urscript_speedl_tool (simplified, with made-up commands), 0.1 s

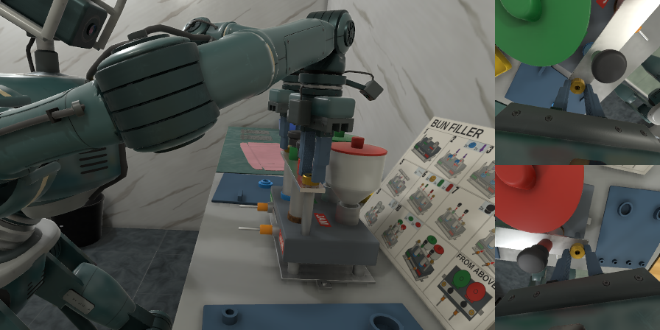R 112 141 507, 0 100 0, 39 0 -92, 27. L 108 141 738, 0 100 2, -92 1 -39, 27. Base. Camera 330, 1 26 97, 100 -5 0

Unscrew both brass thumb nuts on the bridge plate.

right: speedl(in_tool([0.004, -0.003, 0.000, -0.03, -0.03, 2.21]), a=5)
right: rq_move(159)
left: speedl(in_tool([0.000, 0.000, 0.000, -0.02, 0.04, 2.20]), a=5)
left: rq_move(159)
set_base([0.000, 0.000, 0.00])
